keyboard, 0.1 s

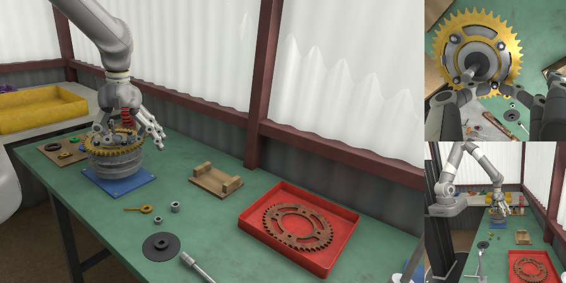R -236 362 719, 0 100 -1, 99 0 16, 14, tips 0 -21 158, 30 110 169, 0 16 160, -30 103 172. Base. Camera 1243, 2 44 90, 100 -5 0

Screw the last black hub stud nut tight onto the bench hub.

> a1 q12 index 0 3 -3 ring 0 3 -3
